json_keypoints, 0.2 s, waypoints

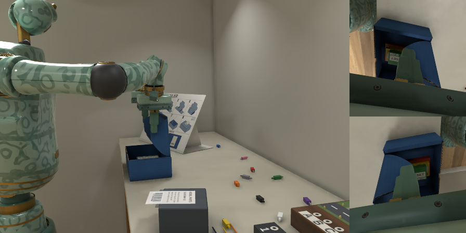R 499 -89 981, -3 12 -99, -99 -10 2, 0. L 488 146 980, -2 -13 -99, 100 0 -2, 0. Base. Camera 391 -1126 1165, 17 98 -14, 98 -18 -3
{"right": {"points": [503.4, -103.8, 1100.1, 509.1, -87.8, 980.9, 489.2, -89.8, 981.3]}, "left": {"points": [491.4, 161.2, 1099.2, 498.5, 145.9, 980.0, 478.5, 145.9, 980.5]}, "base": [0.0, 0.0, 0.000]}

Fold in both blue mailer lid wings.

{"right": {"points": [505.9, -93.9, 1090.0, 511.0, -78.0, 970.8, 490.9, -79.9, 971.4]}, "left": {"points": [490.4, 151.5, 1084.1, 496.9, 136.1, 964.9, 476.5, 135.9, 965.5]}, "base": [-0.1, 0.4, 0.000]}
